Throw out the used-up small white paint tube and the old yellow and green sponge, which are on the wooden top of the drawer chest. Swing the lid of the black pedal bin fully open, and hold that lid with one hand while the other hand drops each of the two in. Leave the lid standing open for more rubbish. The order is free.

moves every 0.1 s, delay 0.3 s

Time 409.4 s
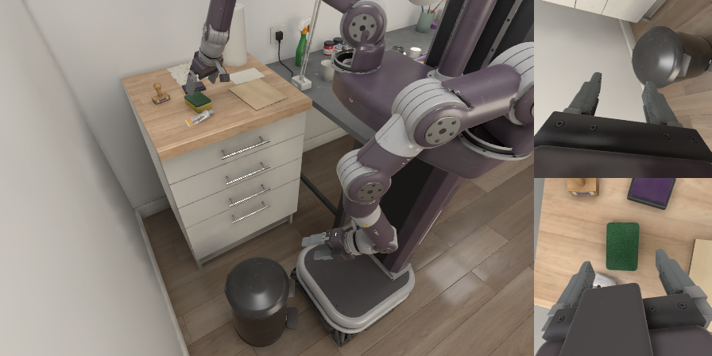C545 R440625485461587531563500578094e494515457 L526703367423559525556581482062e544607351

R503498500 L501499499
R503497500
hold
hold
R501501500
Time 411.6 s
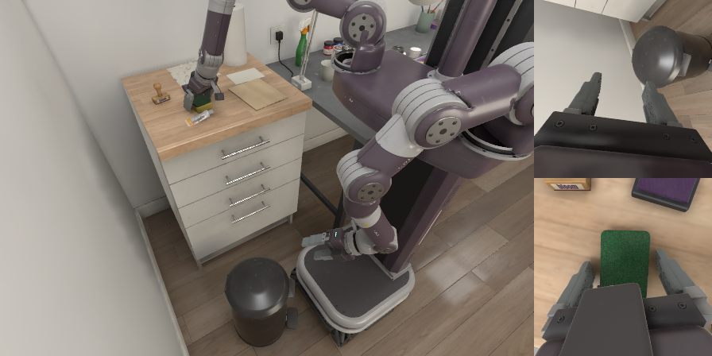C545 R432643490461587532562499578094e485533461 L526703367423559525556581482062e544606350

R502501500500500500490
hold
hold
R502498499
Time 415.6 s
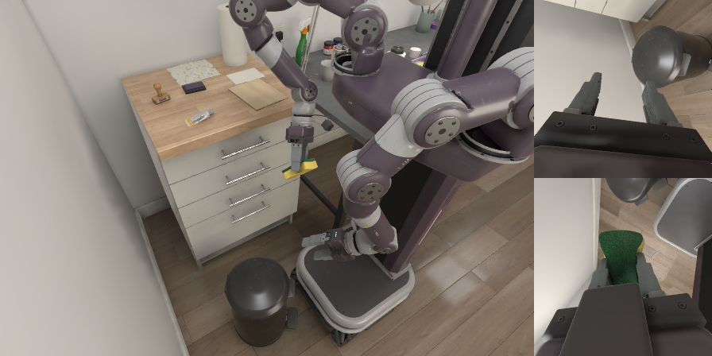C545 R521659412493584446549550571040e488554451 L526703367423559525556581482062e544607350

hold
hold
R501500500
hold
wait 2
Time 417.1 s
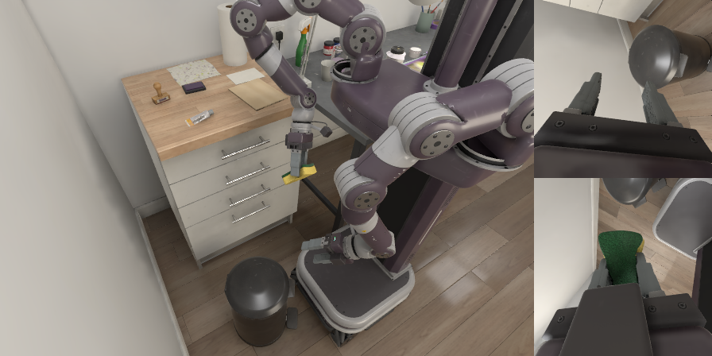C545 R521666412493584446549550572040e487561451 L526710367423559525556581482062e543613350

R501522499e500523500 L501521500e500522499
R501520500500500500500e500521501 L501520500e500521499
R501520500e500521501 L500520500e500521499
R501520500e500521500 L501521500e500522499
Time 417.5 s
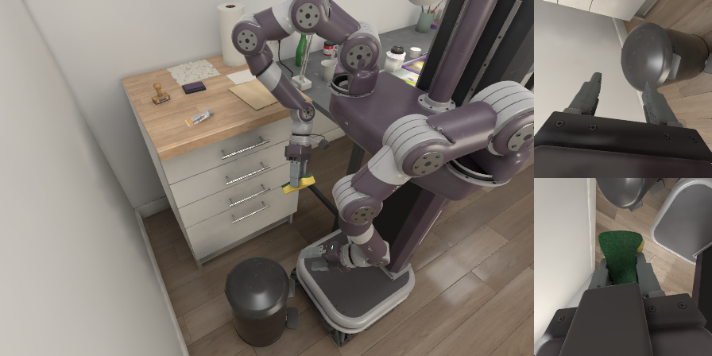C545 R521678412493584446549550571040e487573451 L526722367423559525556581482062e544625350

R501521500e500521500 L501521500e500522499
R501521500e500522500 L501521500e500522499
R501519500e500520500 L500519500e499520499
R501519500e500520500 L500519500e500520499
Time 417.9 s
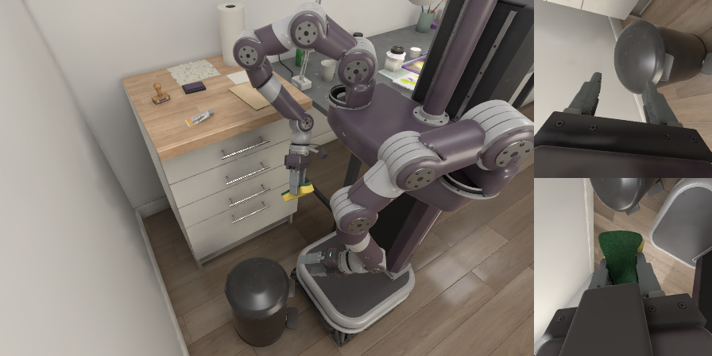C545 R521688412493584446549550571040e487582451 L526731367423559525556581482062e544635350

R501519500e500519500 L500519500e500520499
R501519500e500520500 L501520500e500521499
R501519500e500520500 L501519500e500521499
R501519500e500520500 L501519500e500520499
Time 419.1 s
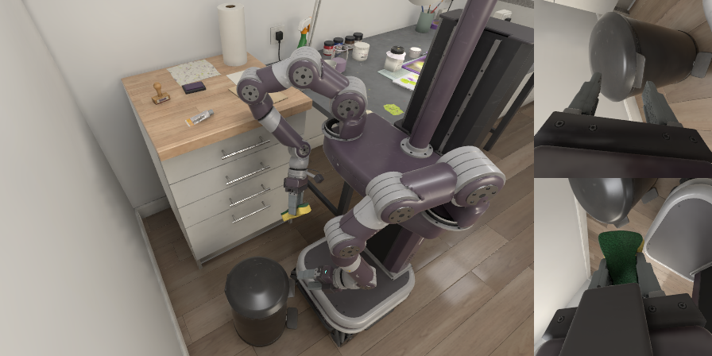C545 R521715412493584446549550571040e487610451 L526759367423559525556581482062e544662350

R501506500e501507500 L501506500e498508498
L501502500
hold
hold
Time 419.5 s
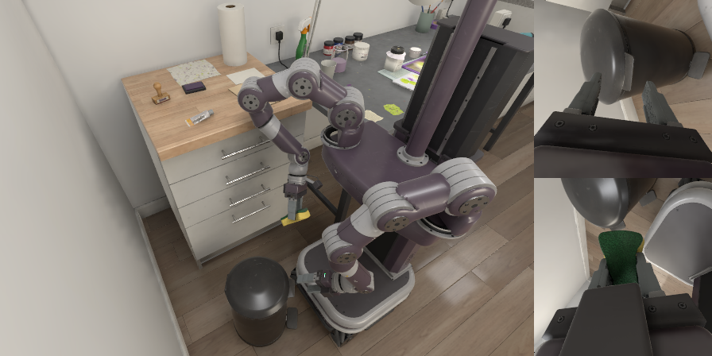C545 R521721412493584446549550571040e487617451 L526765367423559525556581482062e543669350

hold
hold
Le504499499
Le508497499
Le511496500
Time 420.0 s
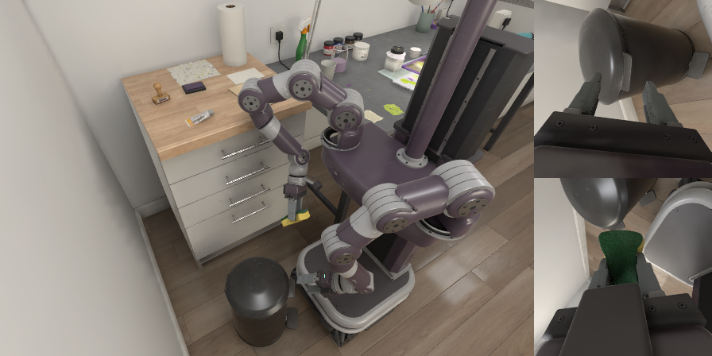C545 R521722412493584446549550571040e487617451 L526766367423559525556581482062e543670350

L499500500
L493505503
L484510505500499500500
L480512506500498500500
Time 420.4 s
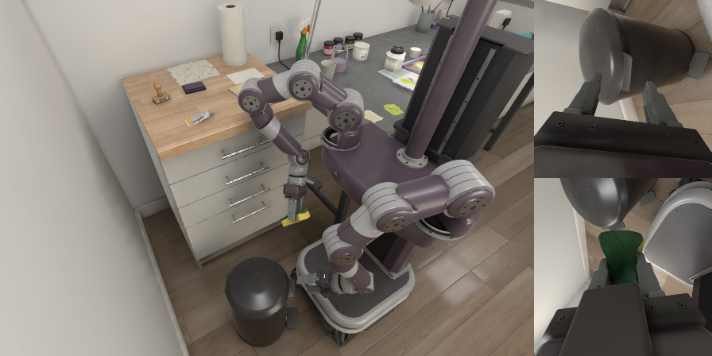C545 R521722412493584446549550571040e487617451 L526766367423559525556581482062e544669350

L482513505
L501499500500500500500
hold
hold
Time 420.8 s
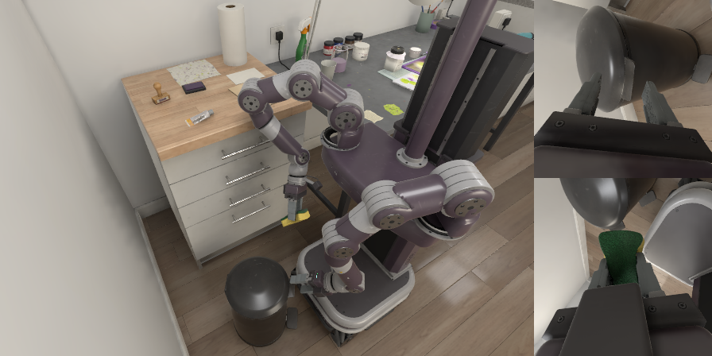C545 R521722412493584446549550571040e487617451 L519771369423559523556581483062e544671355

hold
hold
L500499500500501500512
L499499501500504499500
L498499502499507498500
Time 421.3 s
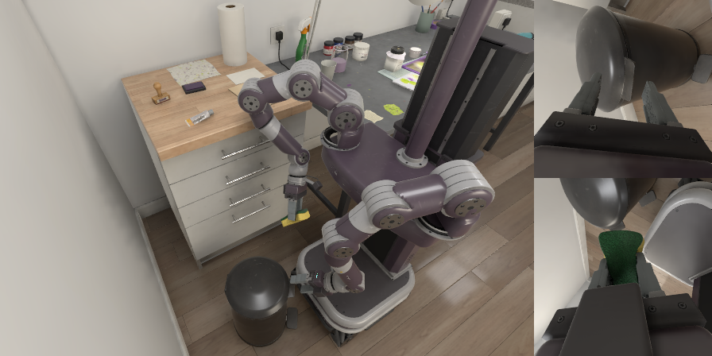C545 R521722412493584446549550571040e487617451 L520770369423559524556581483062e544671355

L498499503499511497500
L497501504499514497500
L494503505499512497500
L491505505499508498500
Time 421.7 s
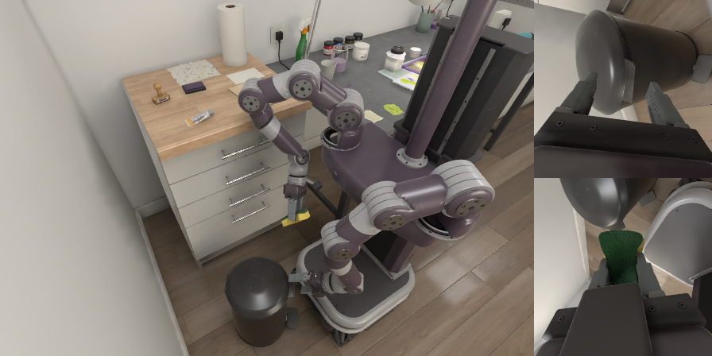C545 R521722412493584446549550571040e487617451 L519770370425560527557580479074e543670353

L490506505500504499500
L490508505
L492509505
L492506505
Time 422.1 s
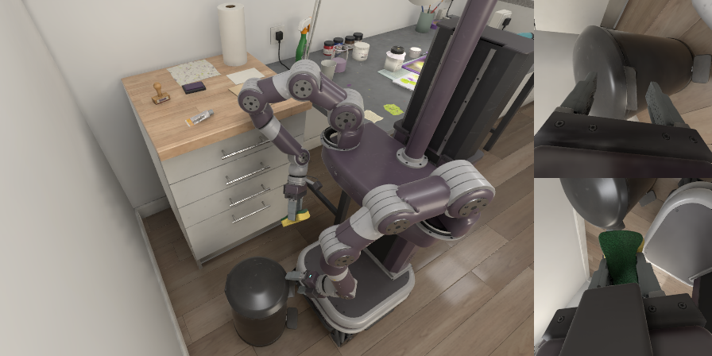C545 R521722412493584446549550571040e487617451 L517772372433564538555577468074e541668348

L496495503
L499482501499500499500
L499471499499499498500
L495463499499498498500
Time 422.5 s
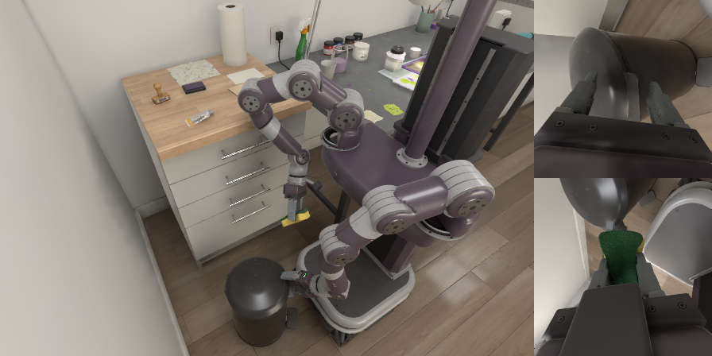C545 R521722412493584446549550571040e487617451 L512775374434564539555577468074e542670351

L489458499499497498500
L483455499499495499500
L478454499499493499500
L474455499499493499500
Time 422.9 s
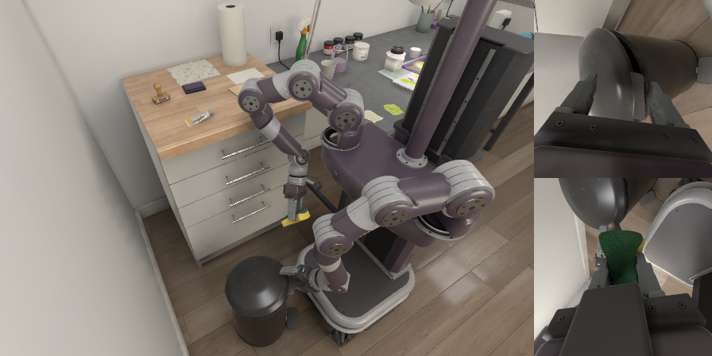C545 R521722412493584446549550571040e487617451 L512764374435567537558574467074e535658352

L470457499499494498500
L467459499499493498500
L464462499499492498500
L461466499499492497500
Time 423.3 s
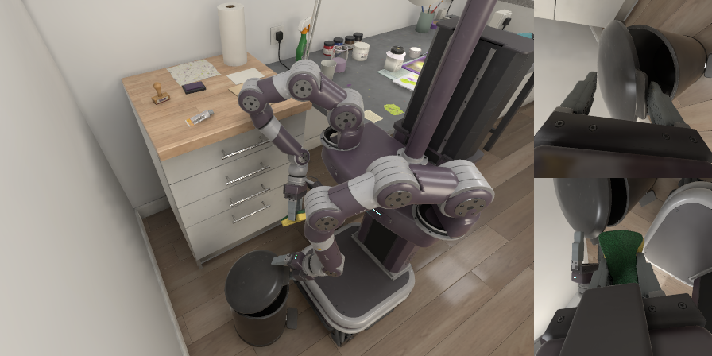C545 R521722412493584446549550571040e487617451 L503745374435570529564572472074e529637357

L457469499499492497500
L456472499499492497500
L455476499499492497500
L453480499499491497500
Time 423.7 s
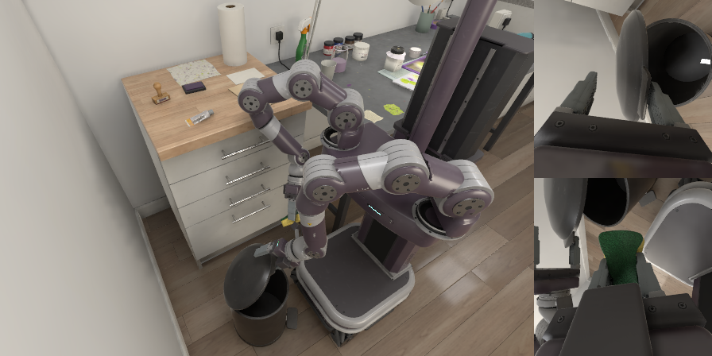C545 R521722412493584446549550571040e487617451 L488729374435573521570568478074e527617362

L453485500499492497500
L454489500499493498500
L459493501500496498500
L467496502500499498500
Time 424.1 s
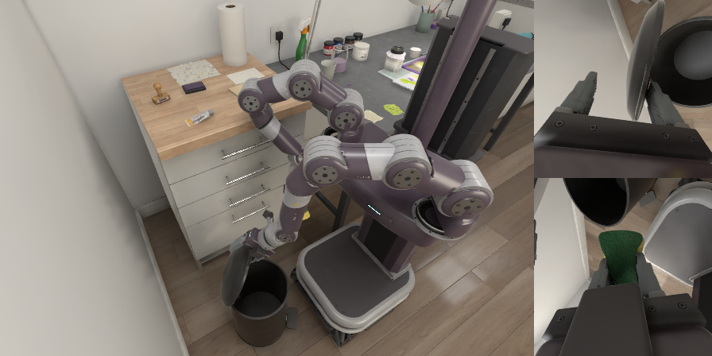C545 R521722412493584446549550571040e487617451 L468718375438577511576563487074e527608365

L475498501500500499500
L482499501500500499500
L491499500
L498499500
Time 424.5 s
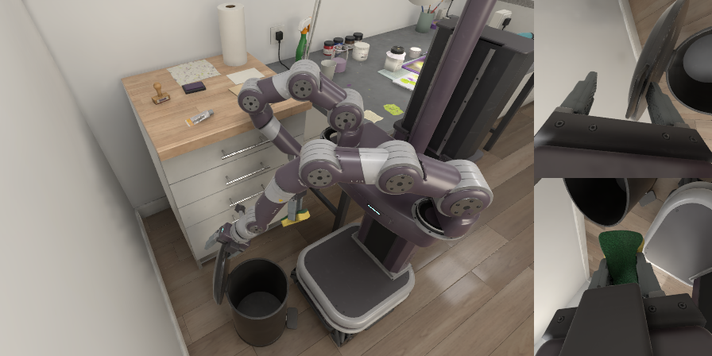C545 R521722412493584446549550571040e487617451 L450715376441580507580560491074e525613366

hold
hold
hold
hold
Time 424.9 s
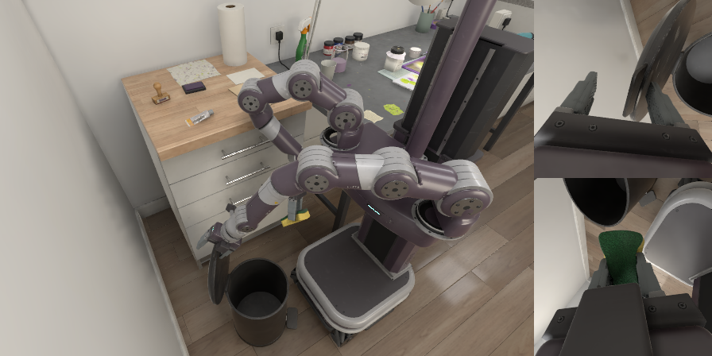C545 R521722412493584446549550571040e487617451 L445715377442581507581559491074e524616366

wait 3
R496503493 L502499500500500500497
R490508486
R484514480 L501499499500500500497
R479517475
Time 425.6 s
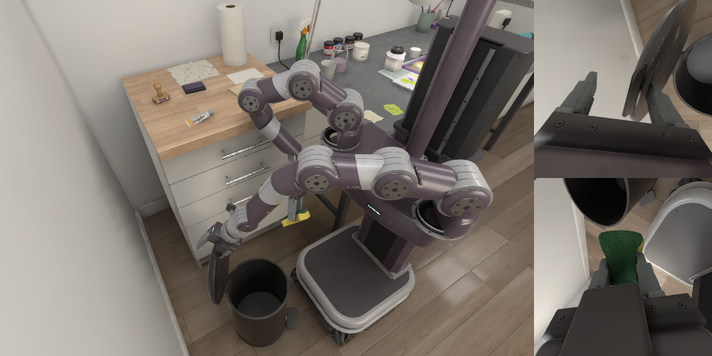C545 R521722412493584446549550571040e487617451 L445715377442581507580559491074e524616366

R478519471 L501499500500500500497
R477521471
R477522471 L501498500500500500497
R477524472
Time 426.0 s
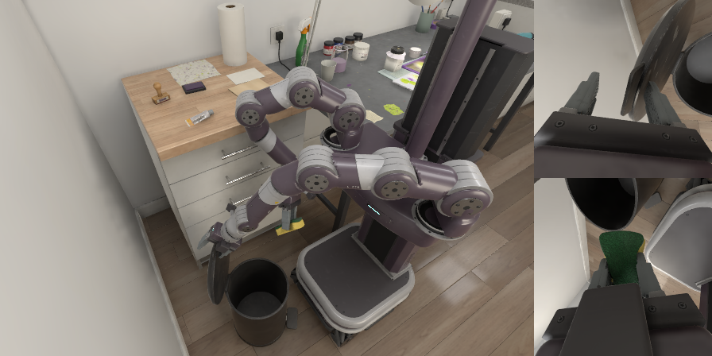C545 R513728404494584446549550572040e485620434 L445716377442581507580559491068e524616366

R478527473 L501499500500500501497
R479529475
R481530477 L501499500500500500497
R482532479
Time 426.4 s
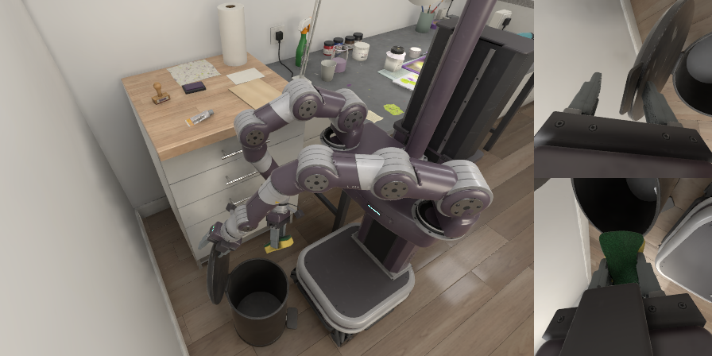C545 R502739392494584446549550572040e486626417 L445715377442581507581559491062e524616366

R483534480 L501499500500500500497
R485535482
R487534485 L501499500500500500497
R489531487
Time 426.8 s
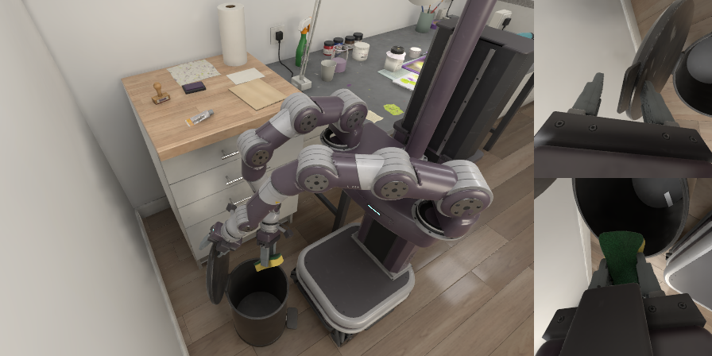C545 R493753381494584446549550571040e488637409 L445715377441581507580559491056e524616366

R492524490 L501499499500500500497
R494517494
R496508498 L501498500500500500497
R499502500500500500500
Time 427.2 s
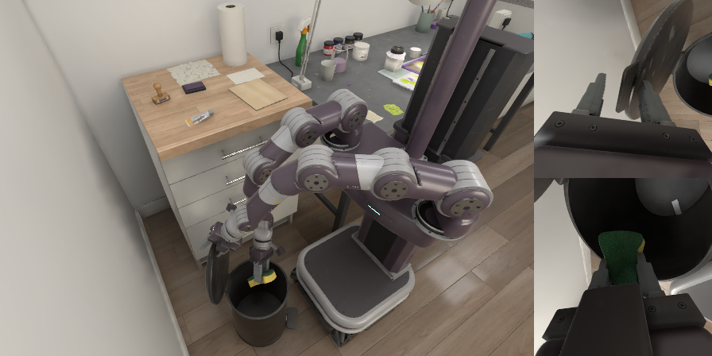C545 R487768374494584446549550571040e492651406 L445715377441581507580559491050e524616366

L501499500500500500497
hold
L500499500500500500497
hold
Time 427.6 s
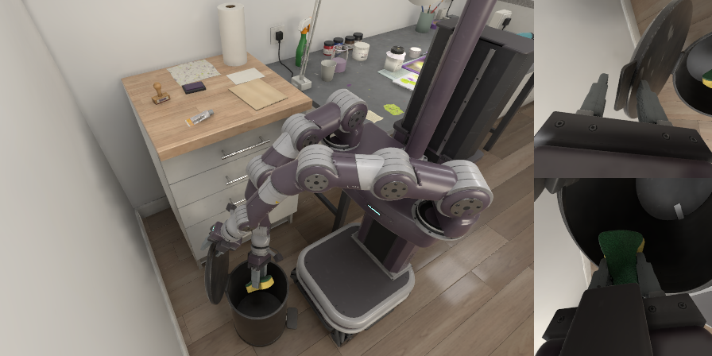C545 R485773372494584446549550571040e493656406 L445715377442581507580559491044e524616366

L501498500500500501497
hold
L501499499500500500497
hold
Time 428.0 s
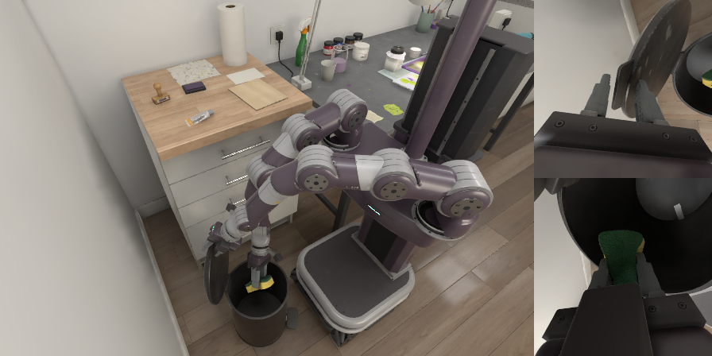C545 R485773372493584446549550571040e493656406 L445715377442581507581559491038e524616366

L501499500500500500497
hold
L501498500500500500497
hold
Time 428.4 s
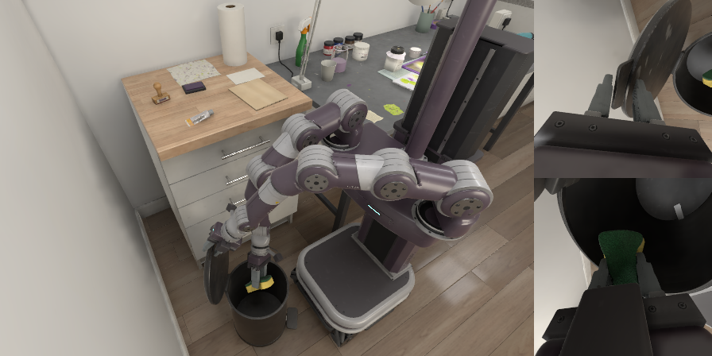C545 R485773372493584446549550571040e493656406 L445716377442581507580559491032e524616366

L500499500500500501497
hold
L500499500500500500497
L500499500500500500497
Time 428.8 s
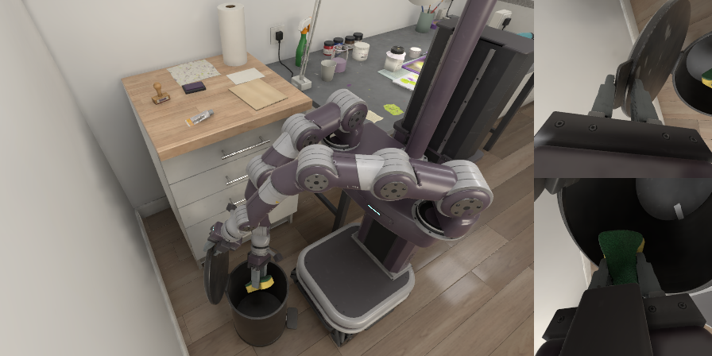C545 R485773372493584446549550571040e493656406 L446715377442581507581558491027e524616366

L500499500500500501497
R501499500500500500536 L500499500500500501497
hold
hold
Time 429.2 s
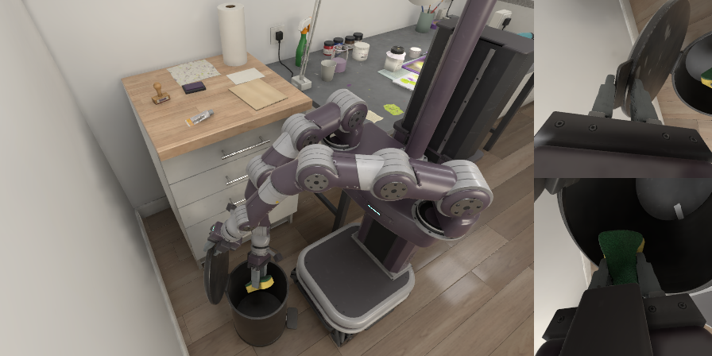C545 R485773372493584446549550571040e493656406 L446715377442581507581558491026e524616366

L499499500500500501497
hold
R502493504501499501500
R504485511501498503500
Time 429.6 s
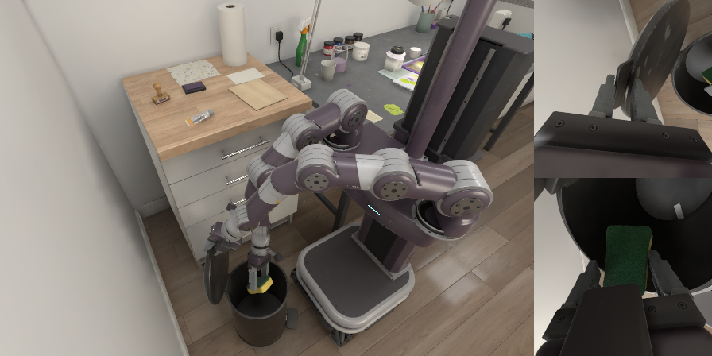C545 R485773372494584446549550571076e493656406 L446715377442581507581558491026e524615366

R505475519502496504500
R507467526503494505500
R507461529503493505500
R507458529504493506500
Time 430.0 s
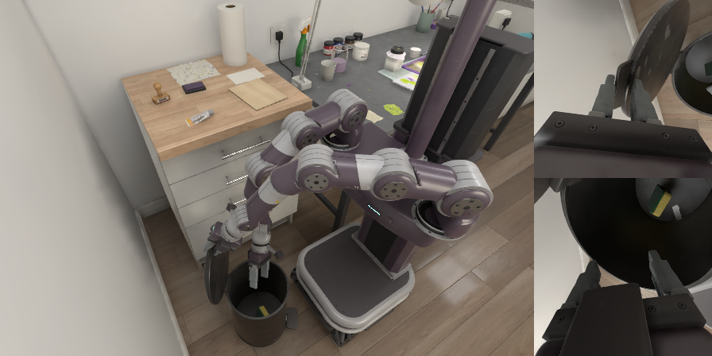C545 R485770374493584446547550573076e492653407 L446715377442581507581558491026e524616366

R505455527504493506500
R504454526504493506500
R502454524504493506500
R500452522503493505500
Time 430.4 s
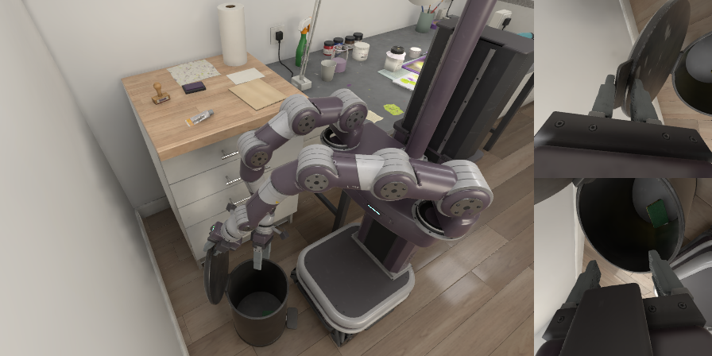C545 R489754387491586450536550579076e487636413 L446715377442581507581558491026e524616366

R498451519503493505500
R497450517504492506500
R495450515504492506500
R493449513504493505500
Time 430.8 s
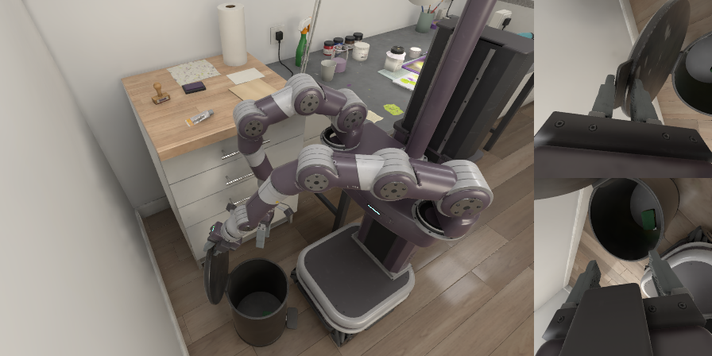C545 R490733397488588454523548585076e485615422 L446715377442581507581558491026e524616366

R491449510503493505500
R489448508503493506500
R489448507504492506500
R488448506504492506500
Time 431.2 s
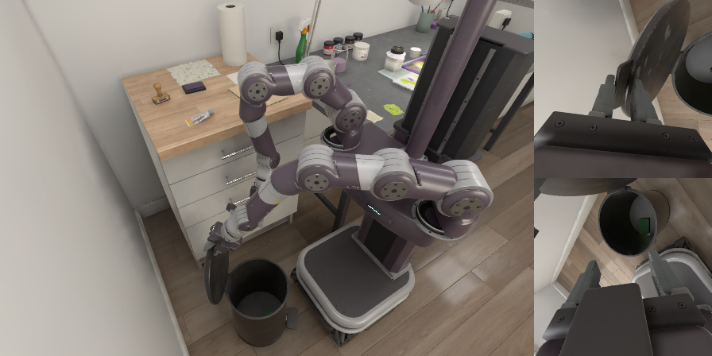C545 R488711405485589458509544589076e491591428 L446715377442581507581558491026e524616366

R488448505503493506500
R488449505503493505500
R487449505504493505500
R487448505504493506500
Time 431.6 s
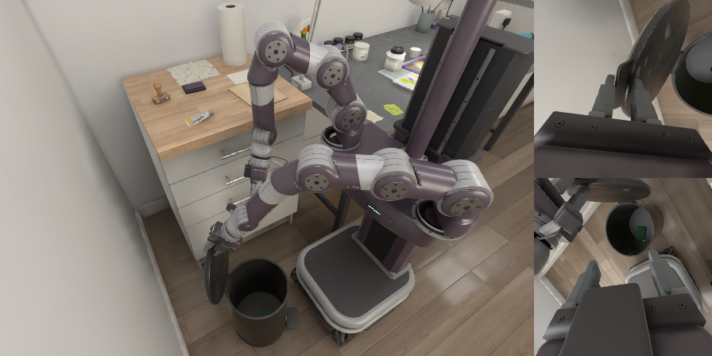C545 R483689408481590461495539592076e503569432 L446715377442581507581558491026e524616366

R487449507503493506500 L500499500500500501497
R485450511503493506500
R483451516504493506500
R482453521504493506500
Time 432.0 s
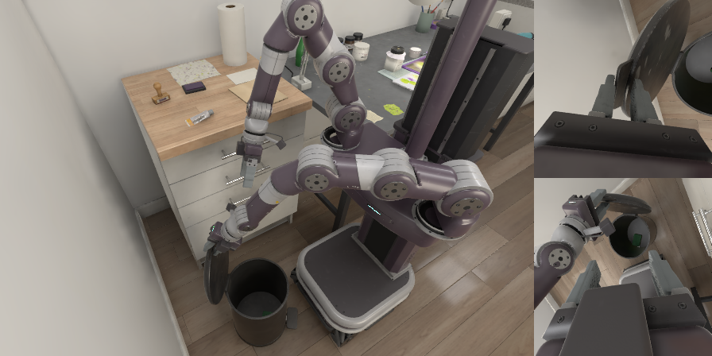C545 R478666411477590463483533593076e521552434 L446715377442581507581558491026e524616366

R481457526504493506500
R479461530504493506500
R477467535504493506500
R476472539504493506500
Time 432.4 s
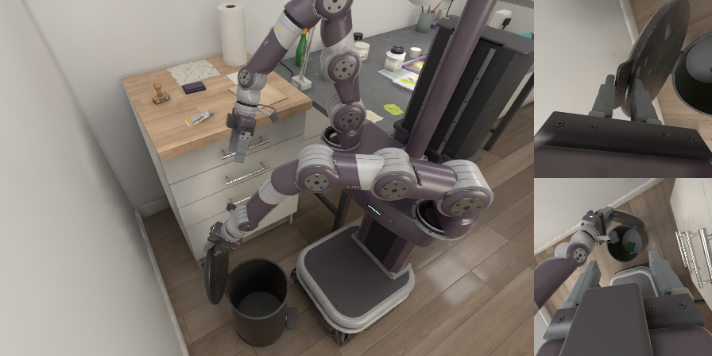C545 R471645418473590465470526592076e536546438 L446715377442581507581558491026e524616366

R476478543504493506500
R477484546504493507500
R477489547504493507500
R477492548504493507500
